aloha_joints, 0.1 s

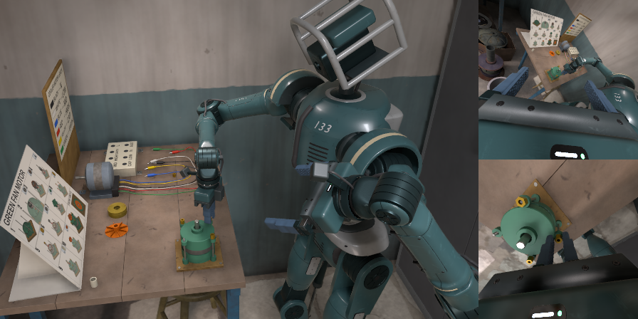R joints 61 43 -79 120 -112 92 113, 360 -144 108, 0 0 -100, -62 -78 0, 18. L joints 14 74 37 107 -47 90 -2, 346 343 505, 39 -81 -43, -72 -56 40, 110. Torso joints 498. Base. Camera 653 940 973, -29 -81 -51, -94 34 0
[0.236, 1.295, 0.652, 1.871, -0.829, 1.577, -0.035, 1.00, 1.071, 0.759, -1.380, 2.099, -1.962, 1.608, 1.966, 0.16, 0.498, 0.000, 0.000, 0.000]

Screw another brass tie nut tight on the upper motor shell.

[0.236, 1.295, 0.652, 1.870, -0.828, 1.578, -0.035, 1.00, 1.100, 0.762, -1.413, 2.099, -1.950, 1.588, 1.620, 0.16, 0.498, 0.000, 0.000, 0.000]
